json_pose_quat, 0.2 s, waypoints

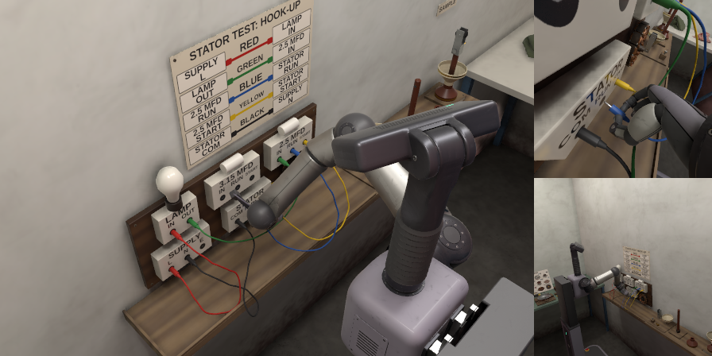R 542 -135 86, 48 12 -87, -2 -99 -15, 2, tips 16 28 91, 15 48 91, 5 38 52, -9 37 47. Base. Camera -167 515 1181, 52 -50 -70, -70 -71 -1
{"arm": {"position": [0.542, -0.135, 0.086], "rotation": [0.071, -0.966, 0.031, -0.247], "gripper": 0.002, "thumb": [0.016, 0.028, 0.091], "index": [0.015, 0.048, 0.091], "middle": [0.005, 0.038, 0.052], "ring": [-0.009, 0.037, 0.047]}, "base": [0.000, 0.000, 0.000]}

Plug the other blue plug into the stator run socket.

{"arm": {"position": [0.544, -0.135, 0.084], "gripper": 0.000, "thumb": [0.017, 0.035, 0.088], "index": [0.016, 0.042, 0.088], "middle": [0.006, 0.038, 0.052]}}
